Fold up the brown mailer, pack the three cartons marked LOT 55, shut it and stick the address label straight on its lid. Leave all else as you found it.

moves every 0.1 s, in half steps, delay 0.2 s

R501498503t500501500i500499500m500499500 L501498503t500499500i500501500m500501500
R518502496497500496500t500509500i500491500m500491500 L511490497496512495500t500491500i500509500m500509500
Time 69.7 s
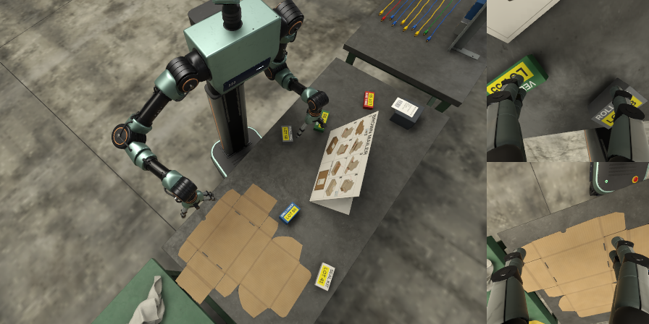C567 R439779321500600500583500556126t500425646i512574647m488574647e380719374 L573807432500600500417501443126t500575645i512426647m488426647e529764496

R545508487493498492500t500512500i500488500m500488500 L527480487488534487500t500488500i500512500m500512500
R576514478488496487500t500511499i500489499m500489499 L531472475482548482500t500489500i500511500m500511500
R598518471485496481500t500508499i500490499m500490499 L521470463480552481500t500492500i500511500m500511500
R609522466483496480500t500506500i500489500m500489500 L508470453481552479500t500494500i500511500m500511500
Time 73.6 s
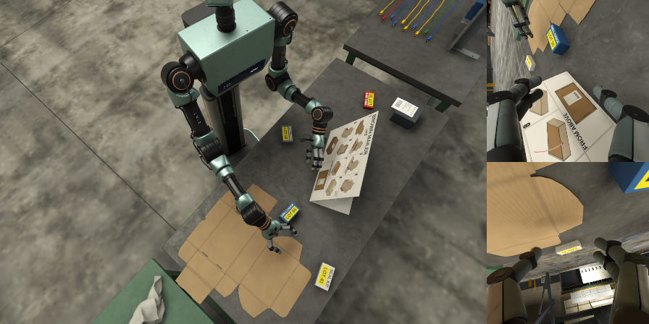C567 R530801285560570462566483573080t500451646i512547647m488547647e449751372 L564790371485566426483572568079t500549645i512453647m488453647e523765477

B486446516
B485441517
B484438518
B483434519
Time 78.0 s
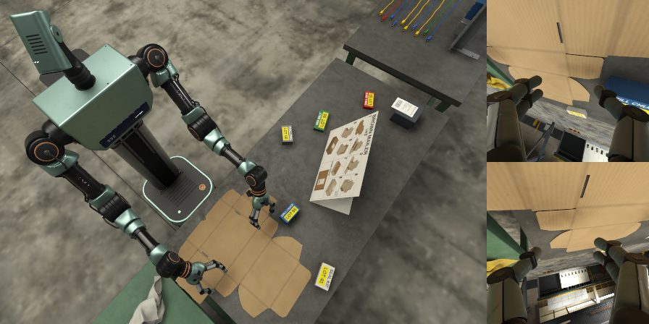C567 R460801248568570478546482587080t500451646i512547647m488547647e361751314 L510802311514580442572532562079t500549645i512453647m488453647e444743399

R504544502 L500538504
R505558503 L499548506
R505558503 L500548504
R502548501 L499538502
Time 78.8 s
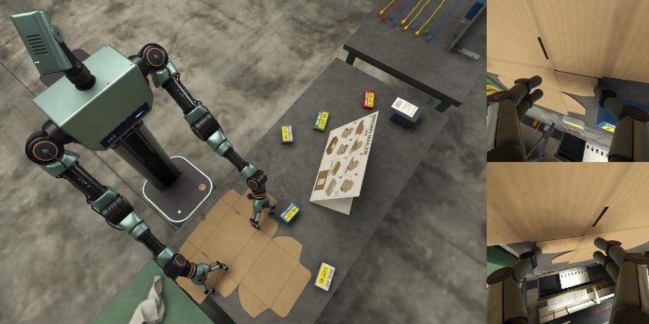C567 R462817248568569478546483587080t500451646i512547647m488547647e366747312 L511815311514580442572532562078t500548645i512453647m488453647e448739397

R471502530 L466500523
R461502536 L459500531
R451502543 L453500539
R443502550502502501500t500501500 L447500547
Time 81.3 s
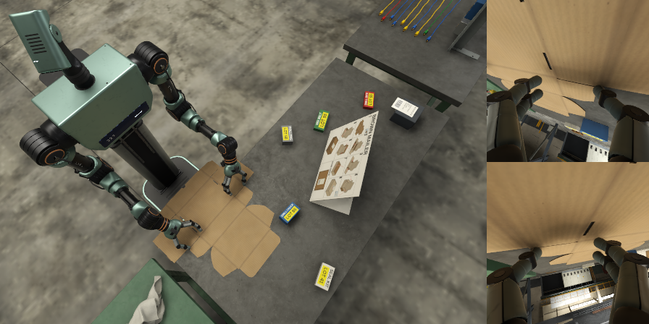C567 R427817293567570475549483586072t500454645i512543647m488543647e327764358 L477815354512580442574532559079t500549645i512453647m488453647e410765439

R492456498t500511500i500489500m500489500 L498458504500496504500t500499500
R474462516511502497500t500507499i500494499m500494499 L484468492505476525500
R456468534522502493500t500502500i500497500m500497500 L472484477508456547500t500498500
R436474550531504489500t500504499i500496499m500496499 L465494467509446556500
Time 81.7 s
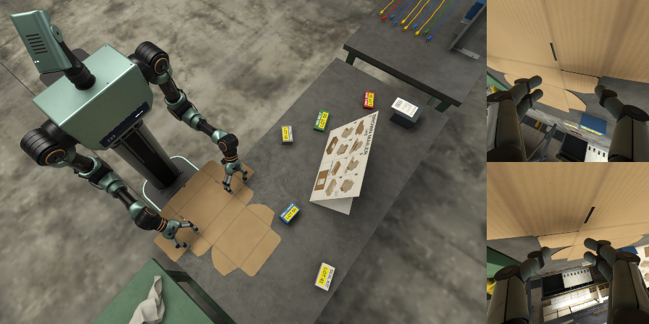C567 R426810293567570476549481585047t500467645i512531647m488531647e327764358 L478809354511581442570535562080t500550646i512453647m488453647e411765439

R425478563539504486500t500515496i500488497m500488497 L465498467510444559500
R419484575544504484500t500504500i500497500m500497500 L465500467511442562500
R418492582544504484500t500511498i500492499m500492499 L467504468511442562500
R418500586544506484500t500493502i500505502m500505502 L467508468509442561500
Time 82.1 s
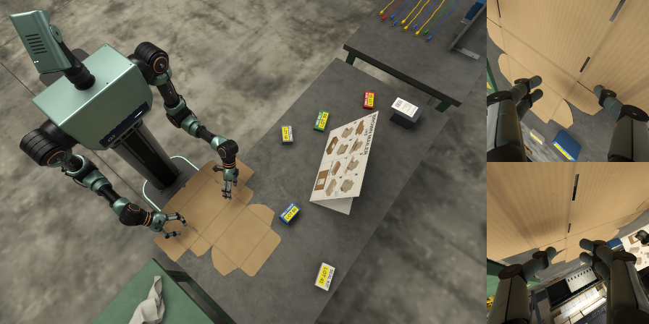C567 R410805306574567494549454574028t500478643i512522645m488522645e305760359 L470808346495587451515549586079t500549646i512453647m488453647e412764426

R423506584544506484500i500505501m500505501 L471510469510442559500
R429516587544504484500 L471514469510442559500
R436526591544504484500t500497501 L473518470509444561500
R450536594544506484500 L473522473508444560500
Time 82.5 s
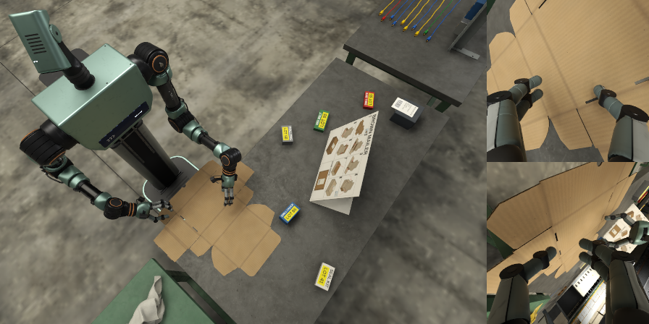C567 R394807325581558511545428552038t500472645i512526646m488526646e284749362 L463811339477584451457536583079t500549646i512453647m488453647e416762419

R469544592544506484500 L479524476509448554500
R507548569539504486500 L487526486506468532500
R542546541534504486500 L495528497503488513500
R555532515528502489500 L499526502
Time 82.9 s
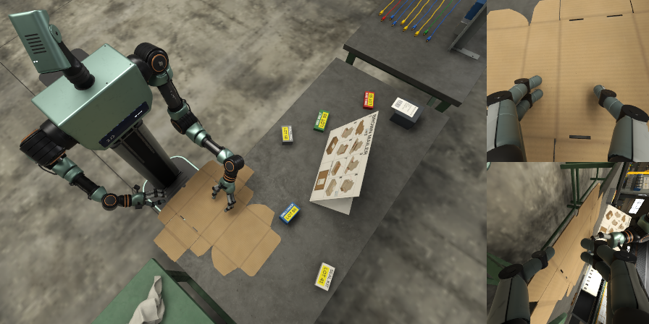C567 R388815343587543523538411525040t500471646i512527646m488527646e284747371 L458816334465577446423509563079t500549646i512453647m488453647e420761418

R547518501522500493500 L502522501
R527508496 L499522502
L498522504t500497500
Lm500498500
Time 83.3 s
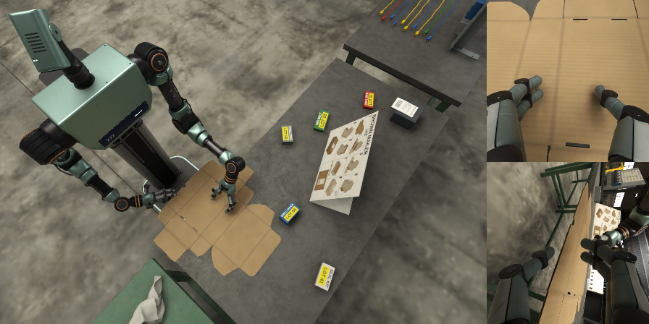C567 R397820345590534528532406510040t500471646i512527646m488527646e295753370 L458818334464576446422508562081t500551645i512453647m488454646e421760417

Lt500496500
R503500499 Lm500498501
Lt500496501m500498501
R505500498 Lt500495501
R506502496
Lt500495501m500497501
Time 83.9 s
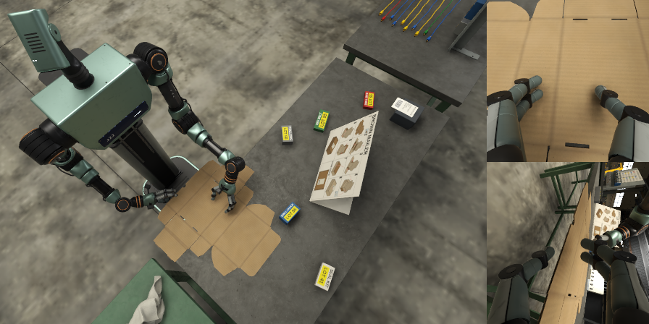C567 R397820345590534528533406511040t500471646i512527646m488527646e296754370 L458818334464576446422508562080t500550645i512453647m488453646e421761417

hold
Lt500494501
hold
R510500498
R525498499 Lt500494501
R535494498
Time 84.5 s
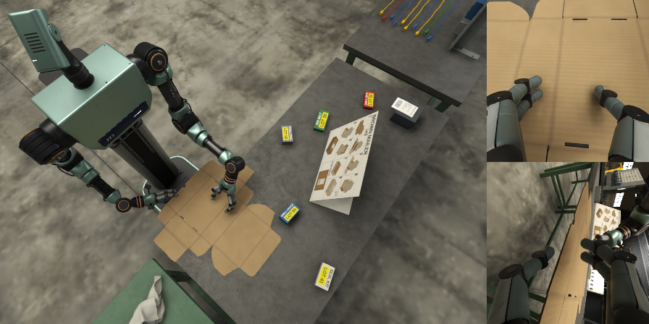C567 R397820345590534528533406511040t500471646i512527646m488527646e297754370 L458818334464576446422508562080t500550645i512453647m488453647e421761417

R530490499 Lt500494501
R518484500
R506474501 Lt500493500
R503466499
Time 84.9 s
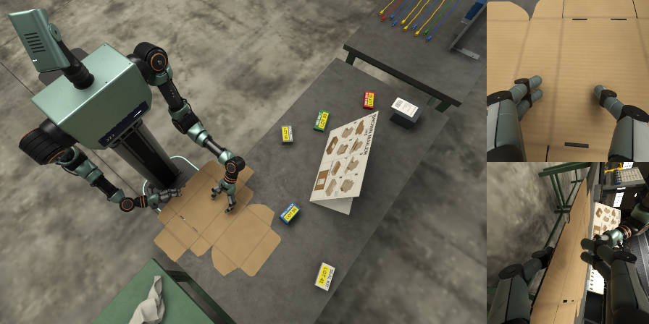C567 R403819346590534528533406511040t500471646i512527646m488527646e300755372 L458818334464576446422507562080t500550646i512453647m488453647e421761417

R505458496
R511454492
R515452488t500505499
R523454482t500508498 Lt500493501
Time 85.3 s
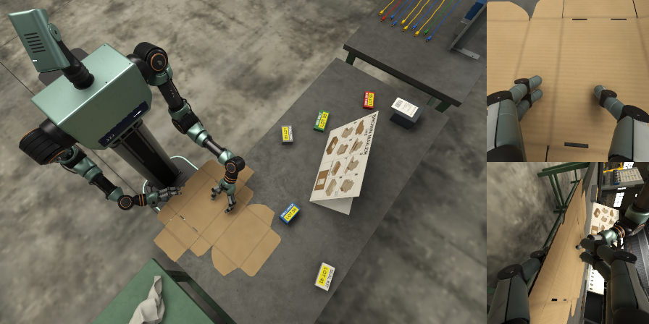C567 R403813346590534528533406511044t500467646i512527646m488527646e298754373 L458818334464576446422508562080t500549645i512453647m488452647e421761417

R530458477t500510498
R534464473t500512498
R540472471t500513497
R543480468500498500500t500513497
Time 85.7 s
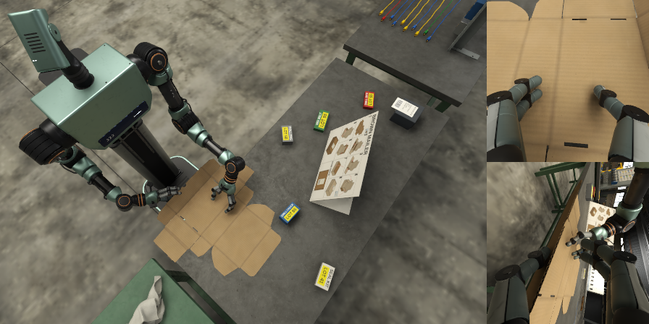C567 R407804343589535528533406511046t500464646i512527646m488527646e299754373 L458818334464576446422507562079t500549645i512453647m488452647e421761417

R546488467498492504500 Lm500502500
R547498465495484509500 Lt500497500
R546508467494480512500t500506499 Lt500499500m500504500
R540514471494478512500t500504500 Lt500500501m500505500
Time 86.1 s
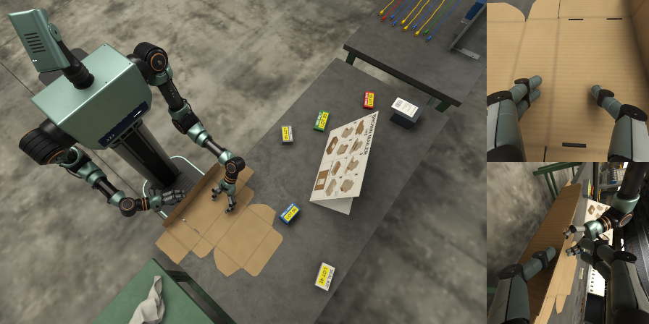C567 R415799337588536530534407512037t500473644i512527646m488527646e305758368 L458818333464576446422507562077t500545646i512453647m488448647e421760417

R531518478495480511500t500501501 Lt500500501
R527518482495484511500t500498501 Lt500501501m500506501
R522518487495486509500t500496501
R516516490496490507500t500495502 Lt500501500m500506501
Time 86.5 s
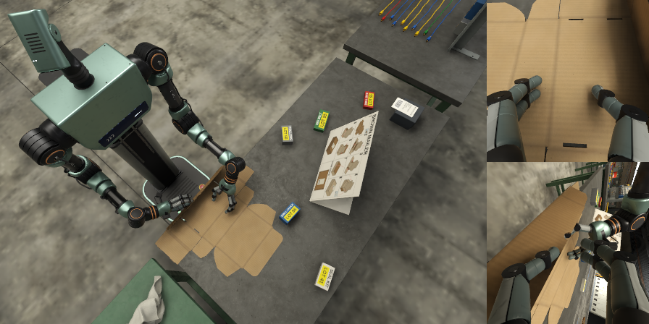C567 R422801331580544542539410520032t500479644i512527646m488527646e316763357 L458818333464576446422507562078t500546646i512453647m488449646e421760417

R509512496497494505500t500494502 Lt500501500
Rt500493502 Lt500501500m500506500
Rt500491502 Lm500506500
R497502501501502498500t500490502 Lt500502501m500507500
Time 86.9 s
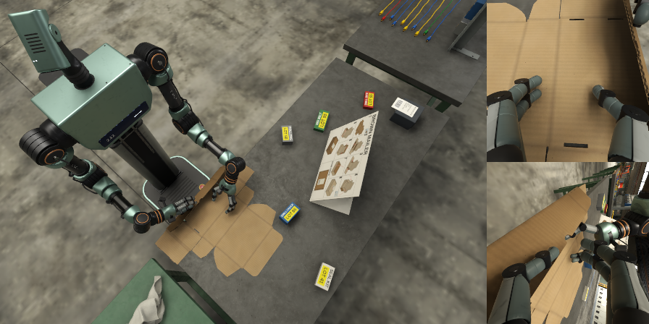C567 R425804330574549546542413526033t500478644i512527646m488527646e322764353 L458818333464576445422507562078t500547645i512453647m488451647e421760417

R490494506503510495500t500489502
R480486512505518491500t500490502
R469478520506522488500t500492501
R460476527507524486500t500494501
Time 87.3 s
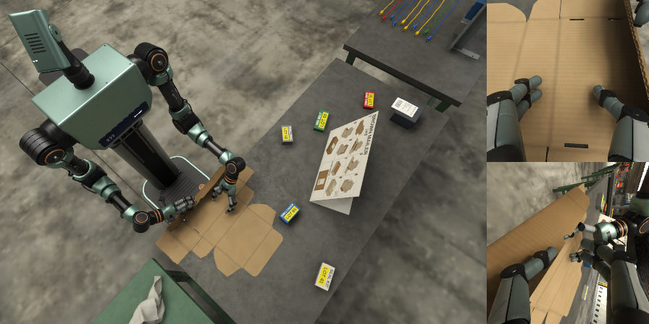C567 R424802330577546543540411522039t500472645i512527646m488527646e317763356 L459818333464576446422507562079t500548646i512453647m488452646e421760417

R455478531505526485500 Lt500502501
R454478533505522487500t500498500 Lt500502500m500506501
R456476534t500501500 Lt500503500
R467478526t500503499
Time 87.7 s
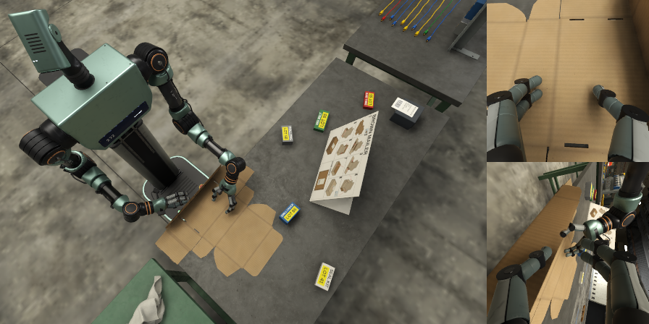C567 R416796336588536530534407512045t500465647i512527646m488527646e303757369 L459818333464576446422507562078t500548646i512453647m488452646e422760417

R484488514t500505499
R495498504500500500500t500505499
hold
hold
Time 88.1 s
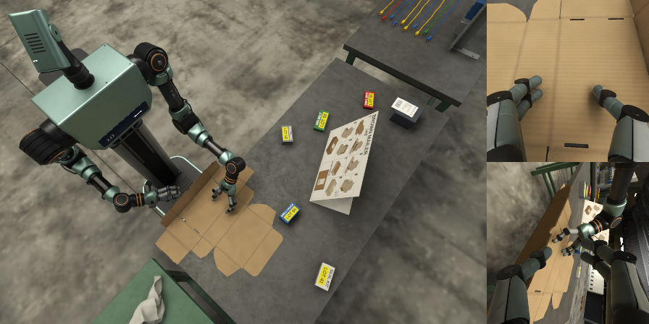C567 R410793340590534528533406510042t500469646i512527646m488527646e299754373 L459818333464576445422508562078t500548645i512453647m488453647e421760417

Lt500503501
hold
Lm500505500
R500500500
Lt500504500
hold
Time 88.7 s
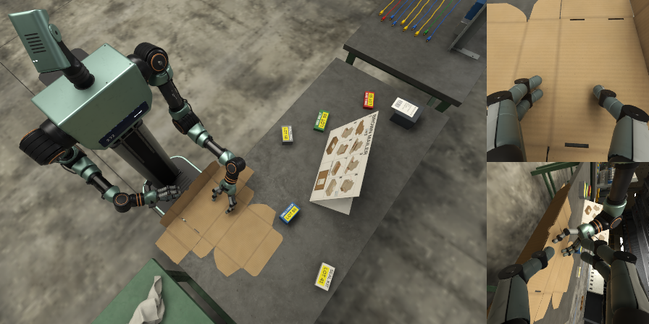C567 R410793340590534528533406510040t500471645i512527646m488527646e299754373 L459818333464576445422508562078t500548646i512453647m488453647e421760417

hold
R468476479t500493500i500508500m500508500 L493510510m500504500
R438454459t500490500i500510500m500510500 L493498510
R433452446512506506500 L484488514
R447462437529514515500 L473478522t500502500m500502500
R468478430545522525500 L464482531t500498500m500498500
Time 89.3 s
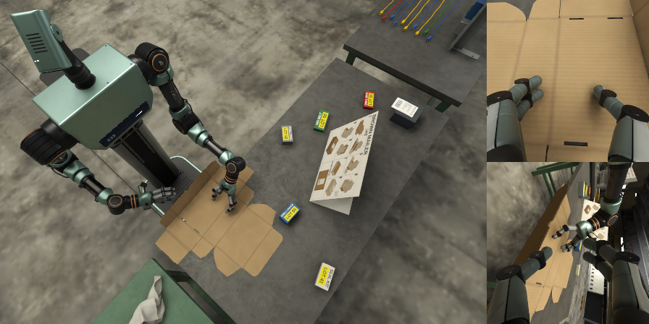C567 R402787334589535528534406509054t500464645i512534646m488534646e282749357 L458817334464576446422507562080t500551646i512453647m488455647e419761418

R487492428558530532500 L459492540498500499500m500496500
R498500425566534538500 L462504539
R497502422571534541500 L471512530500498500500
R496504419571534541500 L483516516t500499500
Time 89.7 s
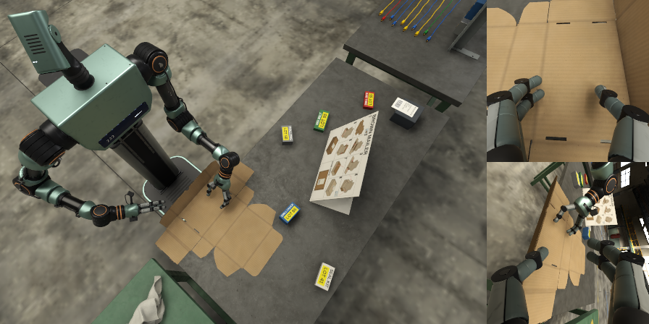C567 R396784319586543527550419470059t500461645i512537646m488537646e275741331 L450815341465577446422509562080t500550646i512453647m488454647e410764425

R496504419569534540500 L492518507
R496502419569536540500 L498516504497500496500
R497502422569536540500 L500512504491500491500
R521506428569538537500 L496514507488500485500
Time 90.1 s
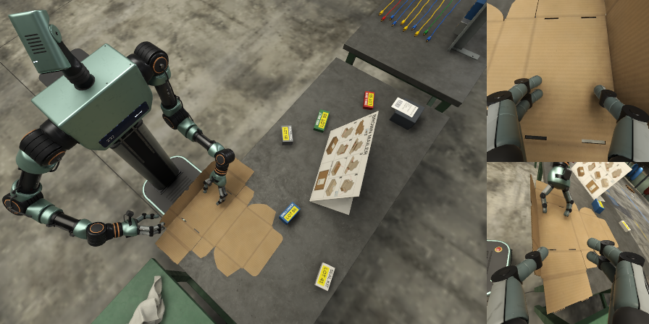C567 R395785303580552531556458428059t500461645i512537646m488537646e278738317 L447817343466577446422509562079t500549646i512453647m488453647e407764427

R561512433570544531500 L496516507488500480500t500498500
R591518441567548527500 L497518505490500484500t500498500
R599518443567552527500 L501518503492500489500
R602518440566552529500
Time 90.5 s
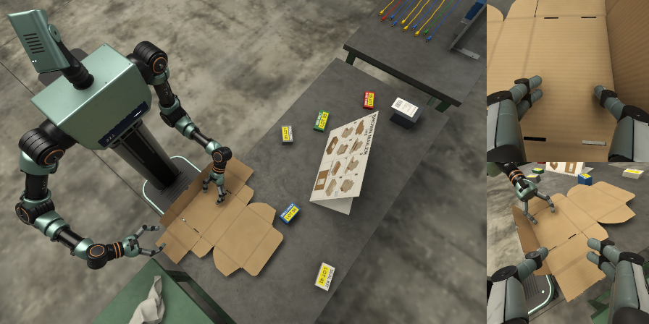C567 R402787286576553537531521407059t500461645i512537646m488537646e299749311 L446817344473575439423521560080t500549645i512453647m488452646e402764430

R600518441566552529500 Lt500498501
R600518441567552527500
R597518442562552527500
R593522446559548526500
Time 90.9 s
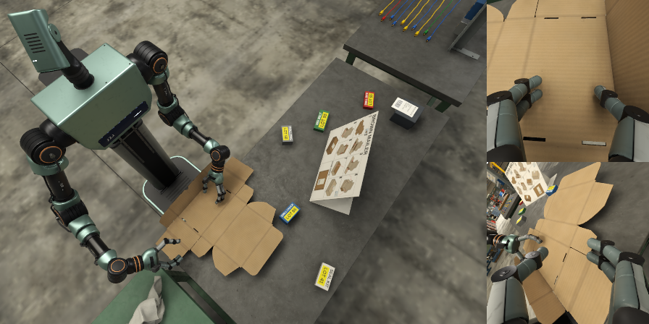C567 R423790273579551535489567426059t500461645i512537646m488537646e326755309 L446817344474574437423524560080t500550645i512453647m488452646e402764431

R580528458548540520500
R562540475529526513500 Lt500497502m500499501
R543550495
R534556504501502503500
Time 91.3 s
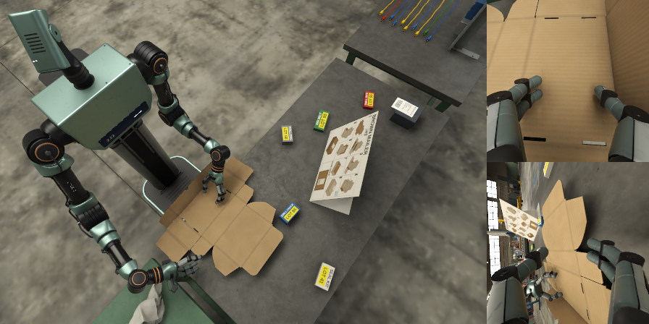C567 R442796263581551531460585466059t500461645i512537646m488537646e347750304 L447817344474574437423524560080t500550645i512453647m488453646e402764431

R529558506 Lt500496501
R522544505 L502520501
R511520501
R504504500
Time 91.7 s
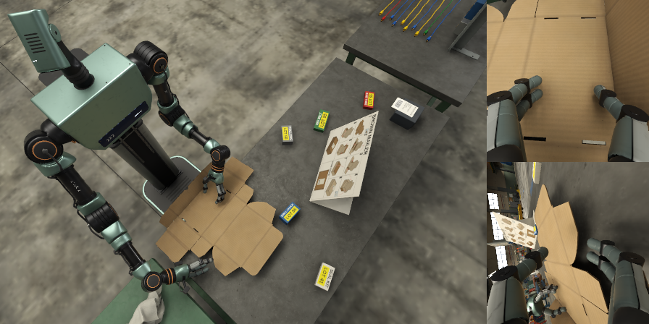C567 R448806264581551530458585469059t500461645i512537646m488537646e355746303 L446817344474574438424524560080t500549646i512453647m488453647e402764431

L502520501499500493500
Lt500496500
Rt500501500i500499500m500499500
R516502517t500505500i500495500m500495500
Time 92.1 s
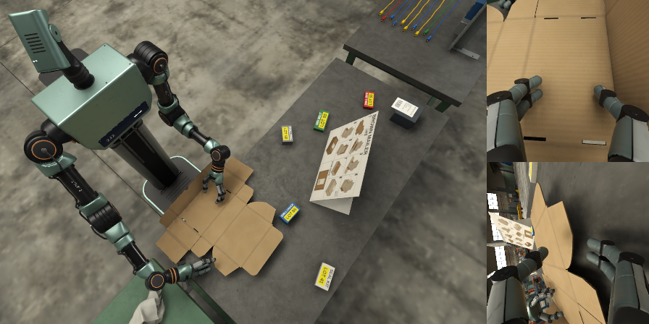C567 R450809264580551530458585469059t500461645i512537646m488537646e358745302 L446817344474574438424524560080t500549646i512453647m488453647e402764431

R537504546501500498500
R547504562501498494500t500505500i500495500m500495500
R543502560500496491500t500505500i500495500m500495500 Lm500499500
R534498549500496487500t500505500i500495500m500495500
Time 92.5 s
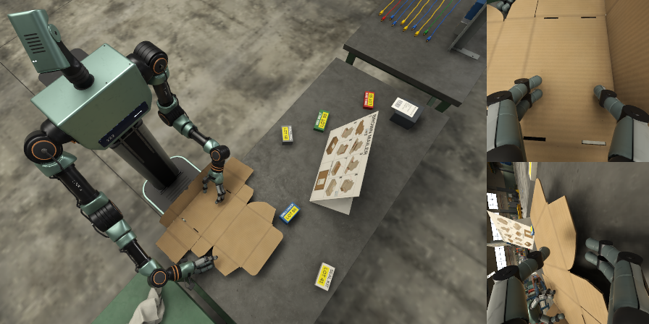C567 R454809270581550530459586469051t500465645i512533646m488533646e359748307 L446817344474574437423524560079t500549645i512453647m488452647e401764431

R524492537497494483500t500505500i500495500m500495500
R509486527493492474500t500505500i500500501m500495500 L504520500500500496500
R497478519490488463500t500505500i500501500m500495500 L504520500501500498500t500496501
R487476516482484457500t500505500m500501500 L504522500504500500500t500495501
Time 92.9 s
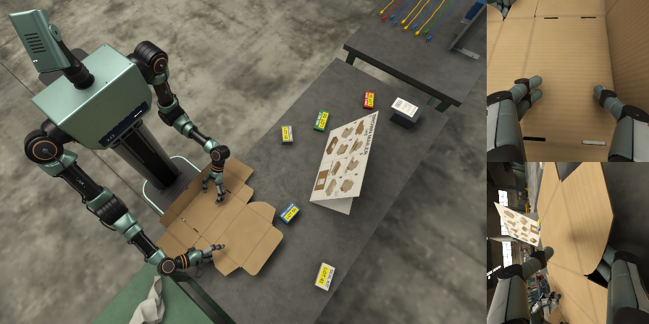C567 R461808280585542533470589466040t500471645i512529646m488528646e360750311 L446817344474574437424524560080t500549645i512453647m488452646e402764431

R486474518473482457500t500505500m500500499 L504522500507500504500
R483474520461478458500t500505500m500499500 L504522500510500507500
R477472524453472456500t500505500i500499500m500499500 L504524500509500509500
R470474527448466456500t500505500i500499500m500499500 L504524502511500510500t500495500m500499501
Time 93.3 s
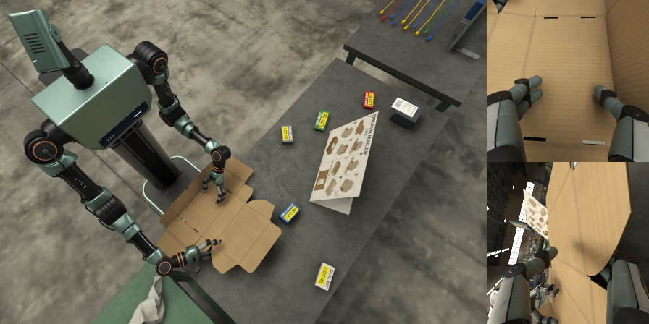C567 R458802284590521539502586449037t500477645i512532647m488530647e358750311 L447817344471575440423519561080t500549646i512453647m488452646e404764429

R468476528445462458500t500505500i500499500 L504524502512500508500
R463478528445460458500t500505500i500499499 L502522501510500507500t500495500
R462478530449462458500t500505500i500499499 L501522503
R463480528457470458500t500505500i500499500 Lt500494500
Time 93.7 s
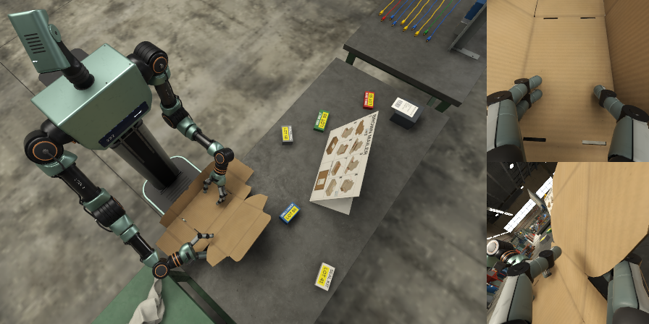C567 R452798289585512552536560428034t500483645i512535647m488532647e358749309 L447817343467576444422511561080t500549646i512453647m488452646e407764428

R465484529463478459500t500505500i500500501 Lm500499502
R469490525469484464500t500505500
R477494518474486476500t500505500i500499500
R487496512480488486500t500505500
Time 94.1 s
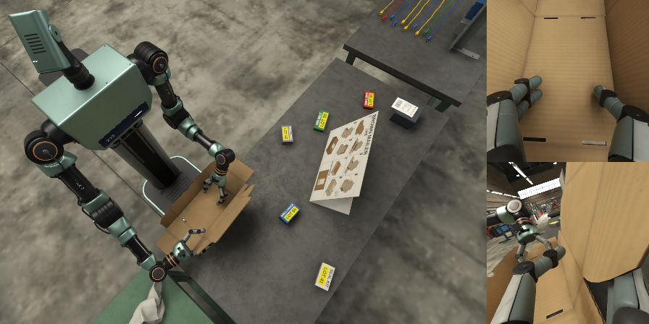C567 R442794295574506567566515426028t500489645i512536647m488532647e355751309 L447818343466576444421509561079t500549645i512453647m488452646e408764427

R492498507489490490500t500503498i500495499m500495499 Lm500500501
R497498505494494495500t500511494i500487498m500487497
Rt500520487i500479495m500479494
Rt500522484i500477493m500477492
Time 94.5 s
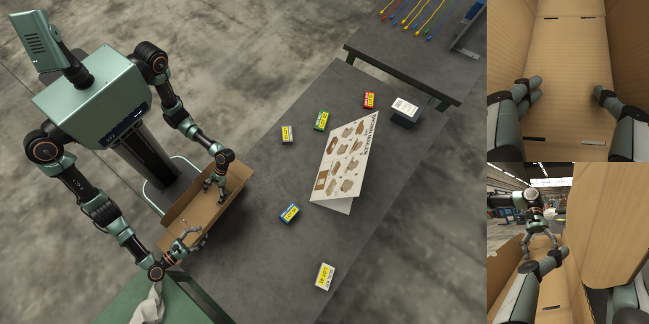C567 R439793297569506572572499431022t500494645i512536647m488531647e354750308 L447818343466576444421509561079t500549645i512453647m488452647e408764427

Rt500514490i500484495m500483494
R498502499t500514491i500483495m500481493
Rt500514492m500481494
Lm500501501
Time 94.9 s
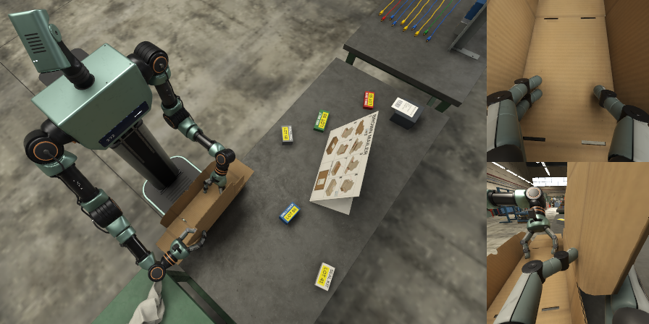C567 R440793298569507572573497431000t500507637i512522644m488520644e354751308 L447818343465576445421508561079t500549645i512453647m488452647e408764427

R497500501t500516490m500480493 Lt500495501
R491502509i500482494m500479492
R486506515t500516489
R485512517
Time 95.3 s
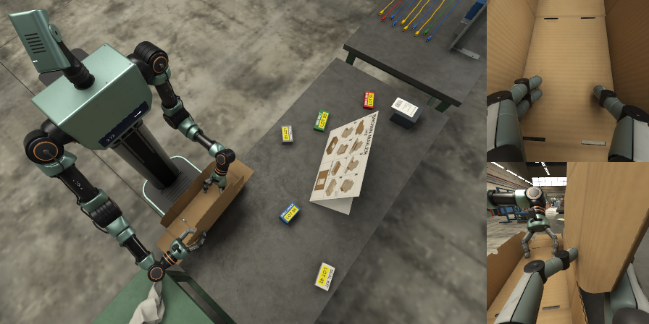C567 R439793298569507572572497431000t500508639i512522645m488520645e353751309 L447818343465576445421508561079t500549645i512453647m488452647e408764427

R486516515
R492518512m500477491
Lm500502500
hold
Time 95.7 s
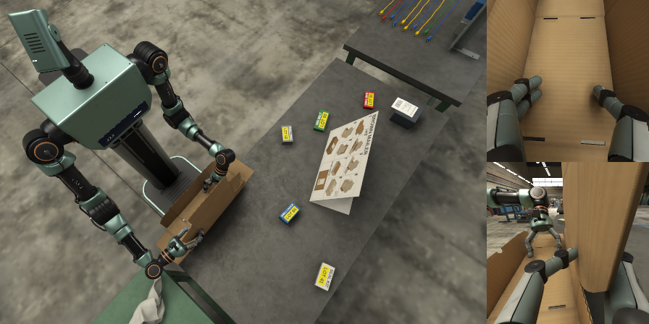C567 R436793300569506572572496431000t500508639i512521645m488521646e350753311 L447818343465576445421508561079t500548646i512453647m488451647e408764427

hold
L501508503t500499500i500497500m500501500
L501496503
L504478506t500501500m500501500
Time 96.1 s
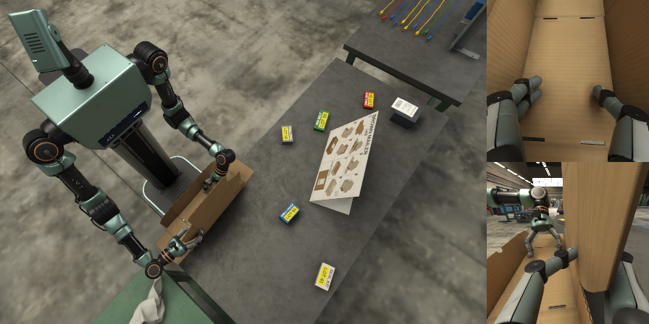C567 R436793300569506572572495431000t500508639i512521645m488521646e350754311 L447818344465576446421507561079t500547646i512452647m488451647e408764427

L504458513t500502500m500499500
R493516510502498505500 L508446524t500503500
L511446531t500503500
L511464522
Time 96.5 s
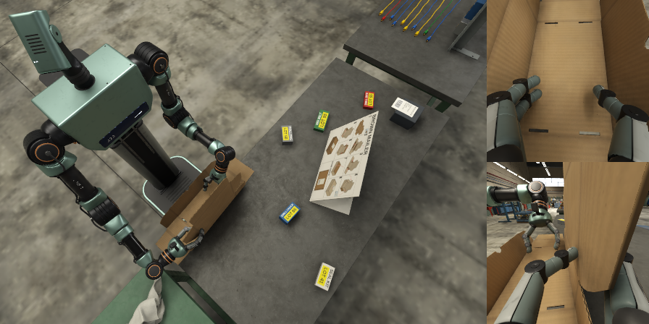C567 R437793300569506572572495431000t500508639i512522645m488521646e350754311 L448810346466576446422508561081t500549646i512450647m488451647e407764429

hold
hold
L500500500
L502498505t500504500i500496500m500496500
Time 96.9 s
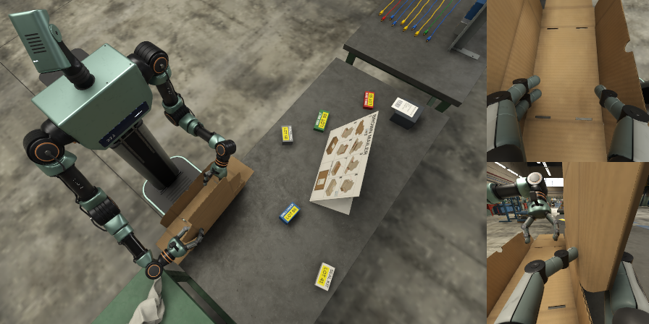C567 R437793300569506572573495431000t500508639i512521645m488521646e350754311 L449806349466576446422509562083t500550646i512450647m488451647e409765431

L517498524t500513500i500488500m500487500
L535498545501500498500t500521500i500480500m500480500
L551494567502502496500t500519500i500481500m500481500
L560490580504504493500t500512499i500487499m500488499
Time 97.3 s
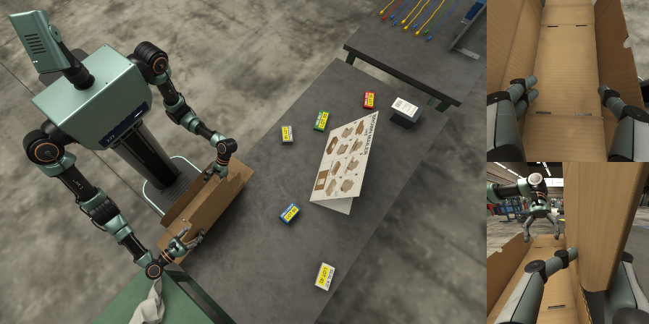C567 R436793300569506572573495431000t500508639i512521645m488521646e350754311 L453805354466577446422509562108t500563646i512439647m488438647e412765436

L565488587509506487500
L566488586514510478500i500499500
L570498574523514460500
L576510559533516445500
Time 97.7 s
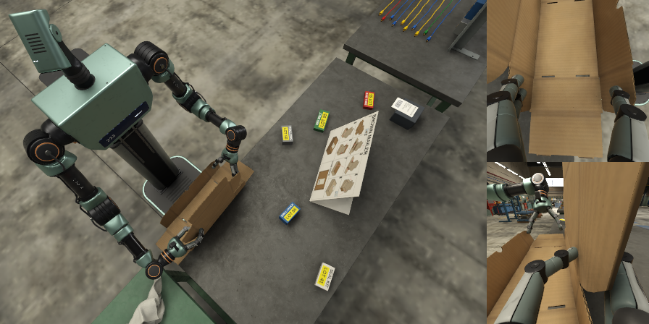C567 R437793300569506572573495431000t500508639i512521645m488521646e350754311 L467803371472583452426513566126t500575645i512426646m488427647e424762452

L573520524538514443500
L566526493538508448500
L551528474527504464500
L534528468514502480500
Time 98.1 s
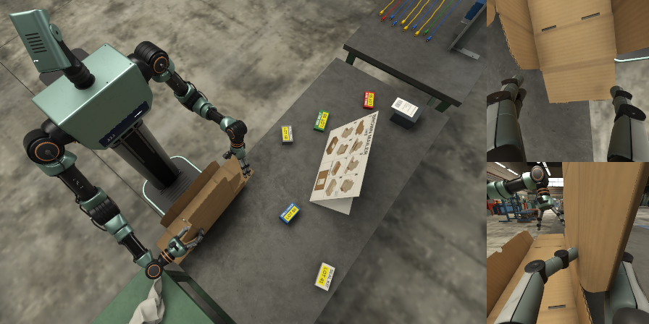C567 R436793300569506572573495431000t500508639i512521645m488521646e350754311 L483808379504597477440521577126t500575645i512426647m488426646e422763444

L518530478506500492500
L505530491502502496500
L487522491501526498500
L469512486500554500500
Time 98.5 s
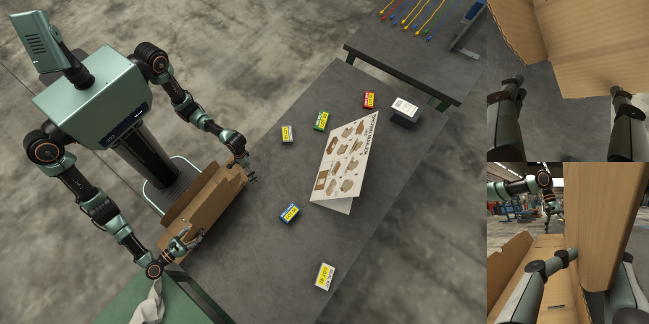C567 R437793300569506572573495431000t500508639i512522645m488521646e350754311 L488814374512598483443521579126t500575645i512426647m488426646e421764435

L461502484500566500500
L459502488500568500500
L457502492497570501500
L456502493497566501500
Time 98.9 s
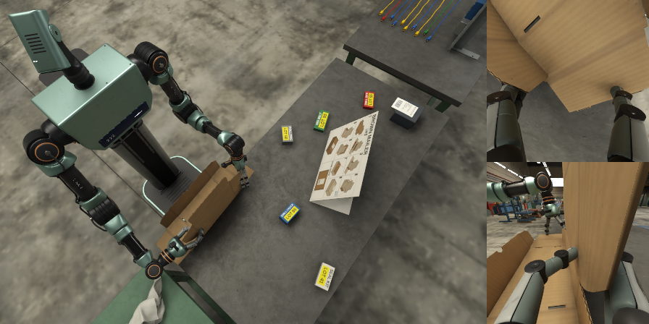C567 R436793300569506572573495431000t500508639i512521645m488521646e350754311 L481815371504598480482520596126t500576645i512426647m488426646e418764434

L455500484497556501500t500499501
L453500469495542502500t500498501
L461496458490526502500
L471494451487514503500t500496502i500498499
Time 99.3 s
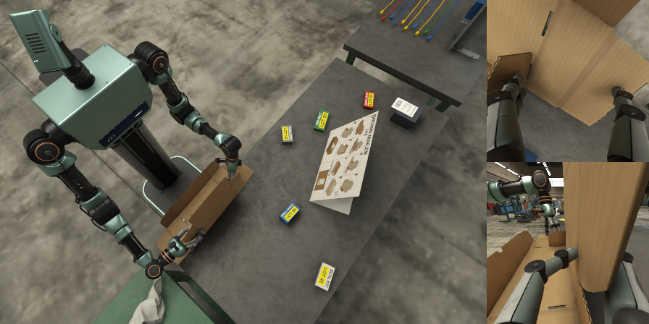C567 R436793300569506572573495431000t500508639i512521645m488521646e350754311 L472815369496598479519521596126t500577645i512428647m488426646e415764432

L482492452487504504500
L491494460488498505500t500495502m500496499
L497496476t500495502
L501498494t500495502m500496499
